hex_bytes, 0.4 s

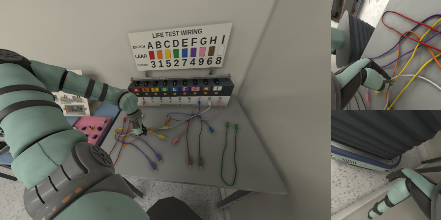R 220 965 -293, 19 88 -44, -23 47 85, 81, tips 13 -10 103, 18 89 104, 3 90 105. L -148 460 338, 29 87 39, 0 -41 91, 0, tips 13 -33 104, 14 -45 104, 6 -38 53. Base. Head 41 37. Camera 1348, -7 68 73, 100 10 0

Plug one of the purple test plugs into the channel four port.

8008008008008008000008008008008008008008008008007CC83F79D85C8167F1FF9800800800800800800800800800800800800800800
